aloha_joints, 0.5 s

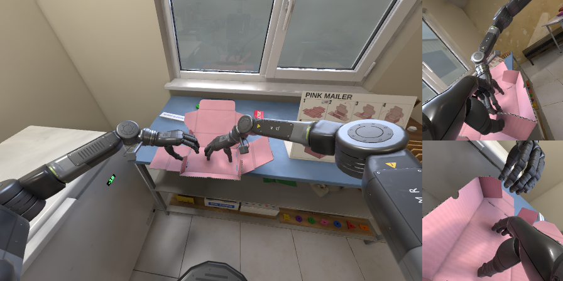R joints 96 13 -115 63 -43 42 119, 557 24 16, 1 1 -100, 5 100 1, 87, tips 15 -4 125, 21 96 126, 4 99 124, -13 99 122, -28 99 105. L joints 60 55 -59 94 128 -49 -64, 498 144 104, 9 -50 -86, -21 84 -50, 59, tips 15 -9 124, 21 -84 126, 4 -84 126, -13 -84 121, -28 -86 109. Torso joints 231. Base. Head 6 38. Camera 125 10 544, 72 8 -69, 11 -99 -1
[1.043, 0.954, -1.028, 1.638, 2.230, -0.863, -1.123, 0.62, 0.015, -0.009, 0.124, 0.021, -0.084, 0.126, 0.004, -0.084, 0.126, -0.013, -0.084, 0.121, -0.028, -0.086, 0.109, 1.675, 0.226, -2.015, 1.103, -0.750, 0.736, 2.084, 0.91, 0.015, -0.004, 0.125, 0.021, 0.096, 0.126, 0.004, 0.099, 0.124, -0.013, 0.099, 0.122, -0.028, 0.099, 0.105, 0.231, 0.000, 0.000, 0.000, 0.106, 0.664]

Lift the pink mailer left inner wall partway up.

[0.847, 1.179, -0.951, 1.811, 2.334, -0.570, -1.191, 0.71, 0.015, -0.006, 0.124, 0.021, -0.088, 0.125, 0.004, -0.088, 0.125, -0.013, -0.088, 0.122, -0.028, -0.091, 0.109, 1.655, 0.218, -2.025, 1.087, -0.755, 0.742, 2.076, 0.75, 0.015, 0.001, 0.126, 0.021, 0.095, 0.127, 0.004, 0.097, 0.125, -0.012, 0.099, 0.121, -0.028, 0.099, 0.105, 0.231, 0.000, 0.000, 0.000, 0.106, 0.664]
